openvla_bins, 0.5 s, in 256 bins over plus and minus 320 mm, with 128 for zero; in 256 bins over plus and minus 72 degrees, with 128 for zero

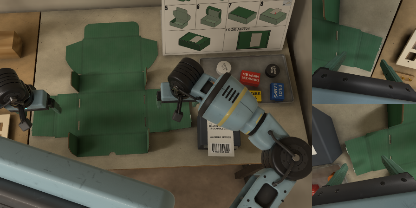R 66 -2 973, -4 33 94, -100 4 -6, 100. L -360 23 971, 6 32 94, -100 7 4, 100. Base. Camera 978, -1 -33 -94

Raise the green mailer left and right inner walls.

129 132 142 128 128 128 232 129 133 142 128 128 128 233 128 128 128
